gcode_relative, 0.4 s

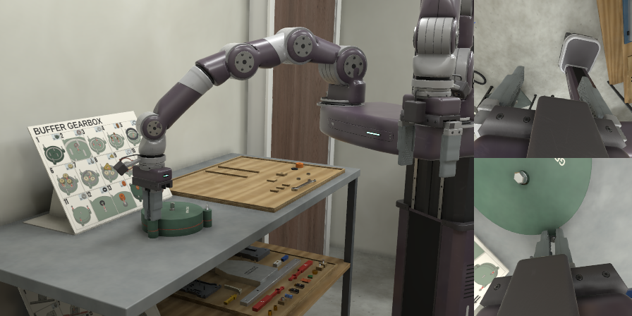R 593 -217 59, 0 0 -100, -45 89 0, 12. L 248 341 274, 0 0 -100, 0 -100 0, 94. Base. Camera 973 1089 483, -41 -89 -20, -91 42 1

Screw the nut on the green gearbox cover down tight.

T1 G91 G1 X0.1 Y0.0 Z0.0 A0.1 B0.3 C-7.1 S26.9
T2 G91 G1 X-0.1 Y0.3 Z-0.1
